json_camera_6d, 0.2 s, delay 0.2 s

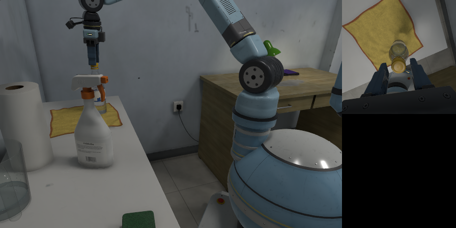R -315 -217 953, -8 91 41, -8 -41 91, 46. Camera 419, 2 -92 -40
{"arm": {"position": [-0.315, -0.217, 0.953], "rotation": [-0.993, -0.039, -0.108, -0.082, -0.412, 0.907], "gripper": 0.046}}

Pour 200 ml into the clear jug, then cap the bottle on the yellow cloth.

{"arm": {"position": [-0.315, -0.218, 0.954], "rotation": [-0.891, 0.165, -0.424, -0.454, -0.365, 0.813], "gripper": 0.046}}
